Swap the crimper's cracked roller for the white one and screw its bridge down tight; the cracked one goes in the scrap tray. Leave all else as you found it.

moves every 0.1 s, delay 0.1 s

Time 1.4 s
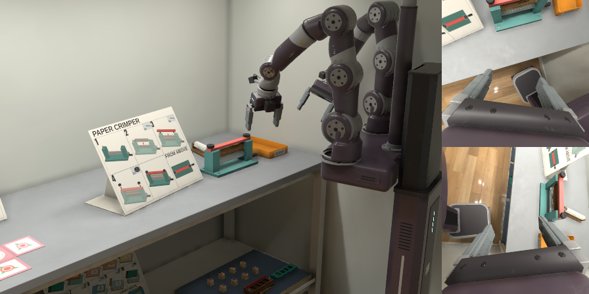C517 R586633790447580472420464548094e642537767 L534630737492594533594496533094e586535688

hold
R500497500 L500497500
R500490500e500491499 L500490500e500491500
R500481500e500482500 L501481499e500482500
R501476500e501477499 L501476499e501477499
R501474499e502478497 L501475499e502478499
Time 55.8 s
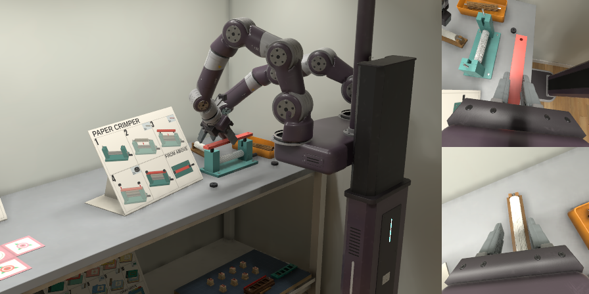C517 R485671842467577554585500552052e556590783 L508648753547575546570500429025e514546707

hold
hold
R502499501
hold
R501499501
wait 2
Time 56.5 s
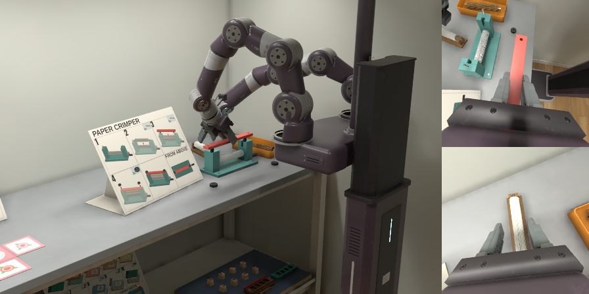C517 R485671842467577554585500552052e556590783 L508648753547575546570500429025e514546707

R500502503
R497505507
R494509513
R492512516501501500500
R494515514
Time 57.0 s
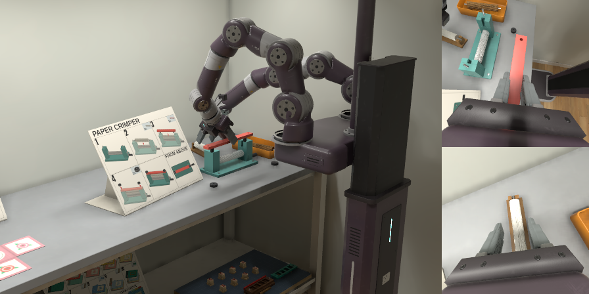C517 R482674847467577554585500552052e553597786 L508648753547576546570500429025e514546707

R496516509
R499515504
R501513501
R501509500
R501504500
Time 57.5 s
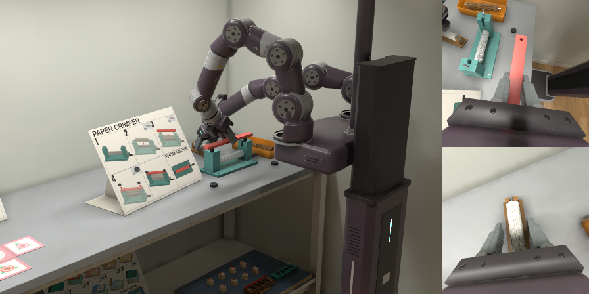C517 R481683851468577555586499551052e553607788 L508648753547575546570500429025e514546707

R501501500
hold
hold
R502499499500500501460
R502499499500500501460
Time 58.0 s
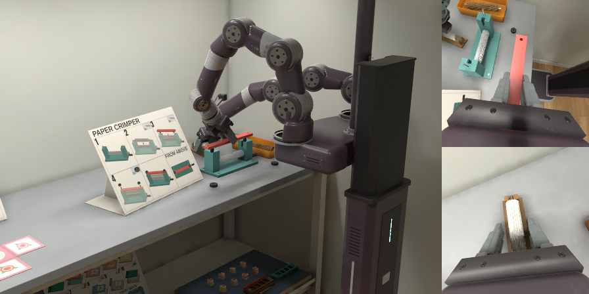C517 R480684851467577555586499551052e553608788 L508648753547575546570500429025e514546707

R502499500500500500460
R501499500500500500490
R501499499500500500490
R502499499500500500490
hold
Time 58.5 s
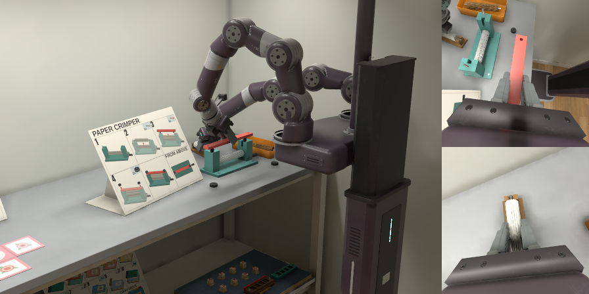C517 R480684851467576555586500552027e553607787 L508648753547575546570500429025e514546707

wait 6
R502499499
hold
hold
hold
R501496499
R501493500
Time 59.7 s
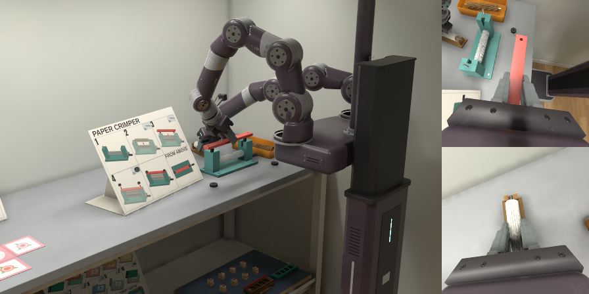C517 R481684850467576555586500552027e553607787 L508648753547575546570500429025e514546707

R501485500
R502479499500499500500
R503476497501496499500
R503475496502492498500
R504477494503488497500
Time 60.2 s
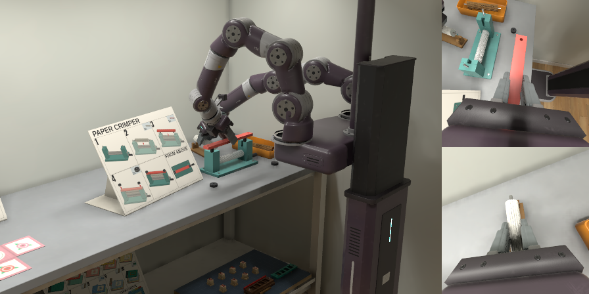C517 R481674849464576555582498557027e554596787 L508648753547575546570500429025e514546707

R505479492503484497500
R506480489503482497500
R507482487503482497500
R508484486503482498500
R508485484502481498500
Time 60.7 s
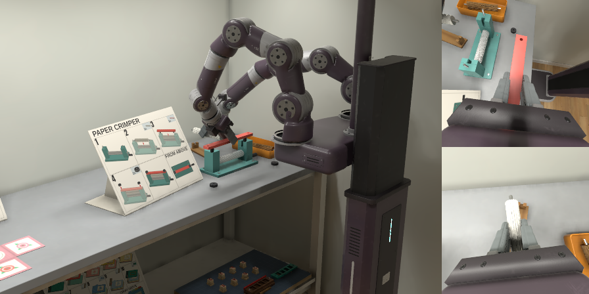C517 R483665844454575547563490577027e558584787 L508648753547575546570500429025e514546707

R509486483501481498500
R509487482500482498500
R510488481500481499500
R511489480500481499500
R511490480500481500500
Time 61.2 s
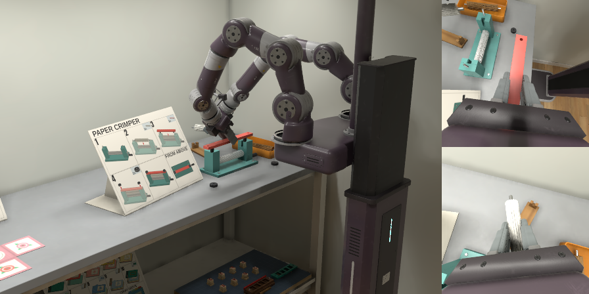C517 R487658834441575529530486595027e562566789 L508648753547575546570500429025e514546707

R512492479499481500500
R512494478498481499500
R512495478498481499500
R512495478498481500500
R512495478498481500500
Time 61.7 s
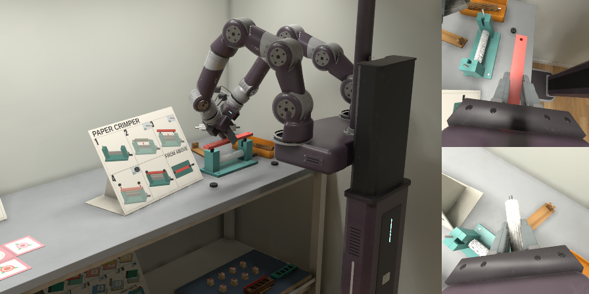C517 R492655823436576508499488599026e565559791 L508648753547575546570500429025e514546707

R512496478497481499500
R513498478497481499500
R513499478497481499500
R513500478497481499500
R513501479497481499500
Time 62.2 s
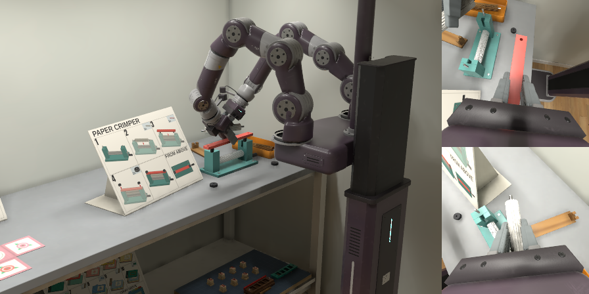C517 R497654811438577483465492593026e568557792 L508648753547575546570500429025e514546707

R512502480497481499500
R512503480497481498500
R512505481497482498500
R511509484497485499500
R509512488498488499500
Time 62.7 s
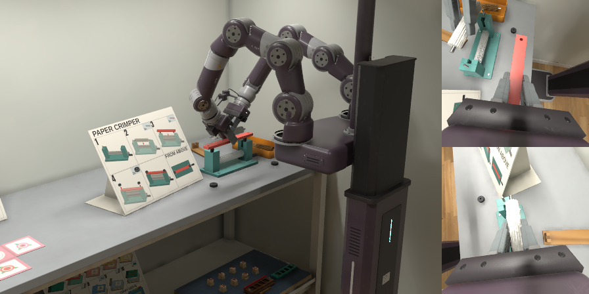C517 R504657800451577459434499575026e567561795 L508648753547575546570500429025e514546707

R506511494499493499500
R503508498
R501504499
hold
hold
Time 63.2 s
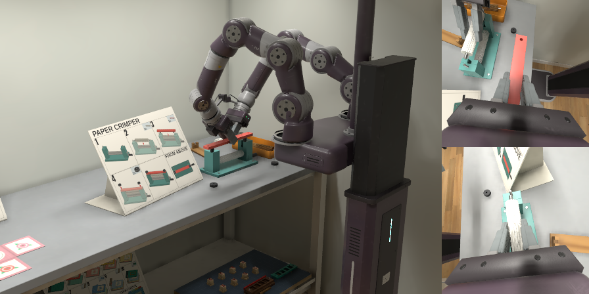C517 R505661799455577455430500571026e565564796 L508648753547575546570500429025e514546707

hold
R501500500
R501502500502500499500
R502503500503500497500
R502504500504500496500
R501505500504500497500
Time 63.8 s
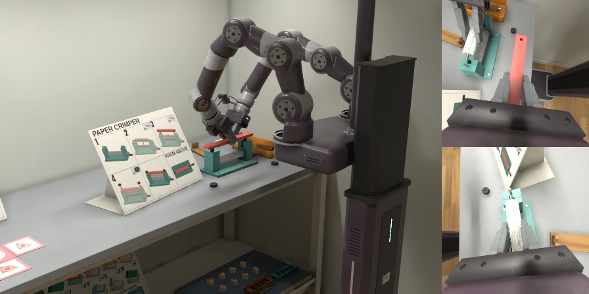C517 R505662799457580457430500571026e564564795 L508648753547575546570500429025e514546707

R501505500
R501504500501500499500
R501504499
R500504498
R499503498
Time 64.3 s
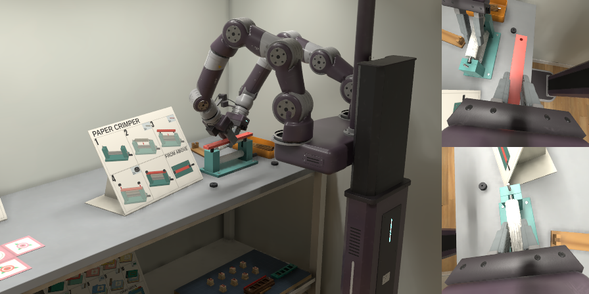C517 R505666799459582460430500571026e563565795 L508648753547575546570500429025e514546707

R500503498
R501504499499500501500
R501504499498500502500
R501504499
R501504499499500502500
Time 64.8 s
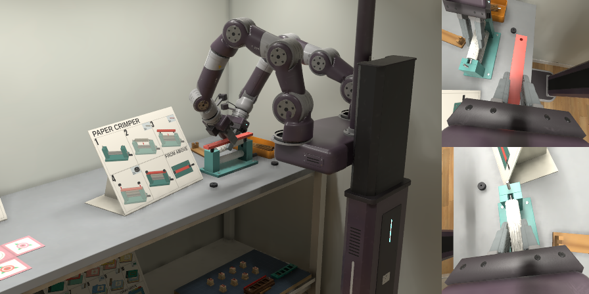C517 R504668798458581458430500571026e562568795 L508648753547576546570500429025e514546707

R501504500498500502500
R501503500497500502500
R502503500497500503500
R502504501
R502504500
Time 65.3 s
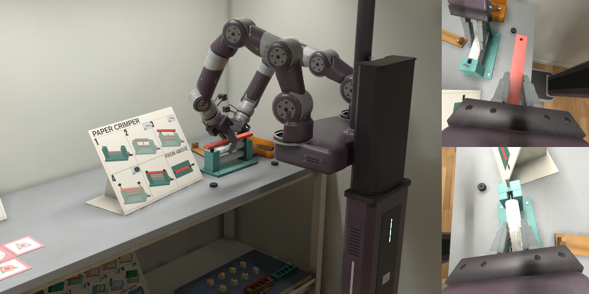C517 R504671798455577455430500571026e562571797 L508648753547575546570500429025e514546707

R501504499
R501504499
hold
R502501500
hold
hold
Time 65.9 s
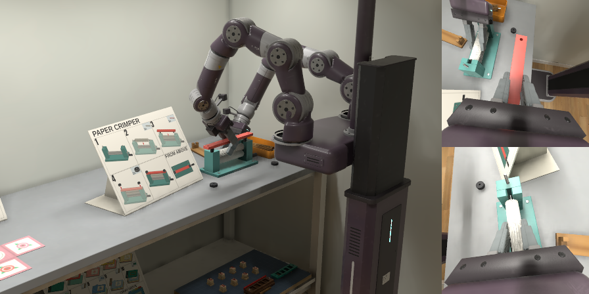C517 R504673799454577455430500571026e562573798 L508648753547575546570500429025e514546707

R501499500
hold
hold
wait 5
R501499500500500500518
hold
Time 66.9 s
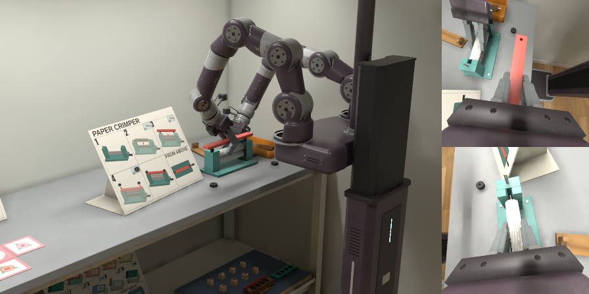C517 R504673799455577455430500571029e562573798 L508648753547575546570500429025e514546707

hold
R501497499
R501495499
R502489498
R503480498500500500497
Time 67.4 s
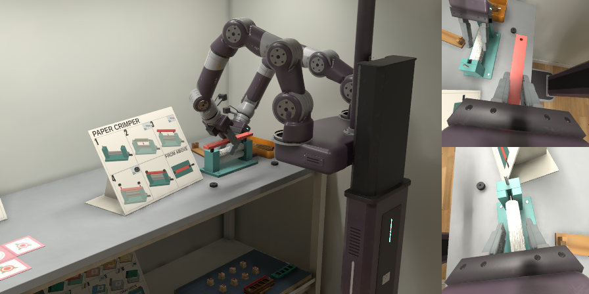C517 R504672799455577455430500571044e562573798 L508648753547575546570500429025e514546707

R511475498502500498500
R524477495506500494500
R538484494509500491500
R549491496511500489500
R556498500512500487500 L501499504499500502500
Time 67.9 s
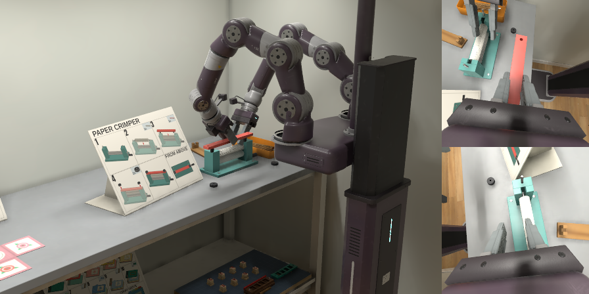C517 R516662796462585463430499572041e568558793 L508648753547575546570500429025e514546707

R557504504513500487500 L500500512496500504500
R557510509513500487500 L499501524493500507500
R554515514513500486500 L499503535490500510500
R548523519514500486500 L499503545490499510500
R540530523514500487500 L500503551493499508500
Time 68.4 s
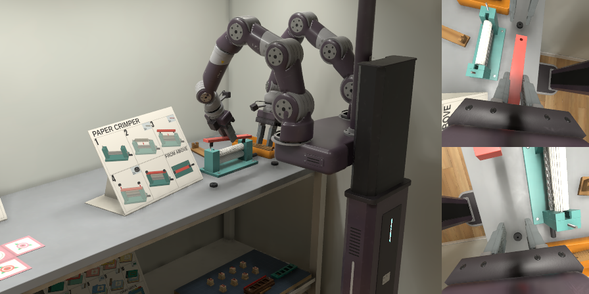C517 R548668801486598487431500572041e575548790 L508649768536587534570499429025e518545718

R528529521511500489500 L500503553498500504500
R515524516508500492500 L501502554503500498500
R507515509506500495500 L502503553508499494500
R503506503 L502504551512499491500
L502507540511499491500
